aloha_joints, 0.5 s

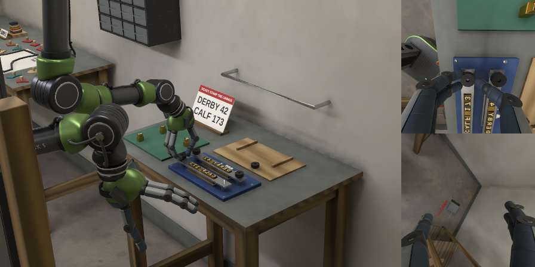R joints 2 -31 134 0 -102 0, 361 -231 229, 67 -2 -74, 74 -2 67, 126, tips 0 -75 146, 12 74 147, -12 74 147. L joints 49 -16 97 11 -42 163, 307 460 49, 0 -1 -100, 79 61 -1, 20, tips 0 19 145, 12 -18 146, -12 -17 146. Torso joints 825. Base. Camera 548 -1250 888, -10 91 -41, 100 9 -4
[0.856, -0.286, 1.684, 0.197, -0.727, 2.838, 0.16, 0.000, 0.019, 0.145, 0.012, -0.018, 0.146, -0.012, -0.017, 0.146, 0.038, -0.534, 2.347, 0.000, -1.774, -0.006, 1.00, 0.000, -0.075, 0.146, 0.012, 0.074, 0.147, -0.012, 0.074, 0.147, 0.825, 0.000, 0.000, 0.000]

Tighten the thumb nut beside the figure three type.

[0.867, -0.289, 1.685, 0.243, -0.729, 2.764, 0.01, 0.000, -0.003, 0.135, 0.012, 0.000, 0.139, -0.012, -0.002, 0.140, 0.038, -0.536, 2.347, 0.000, -1.773, -0.007, 1.00, 0.000, -0.075, 0.146, 0.012, 0.074, 0.147, -0.012, 0.074, 0.147, 0.825, 0.000, 0.000, 0.000]
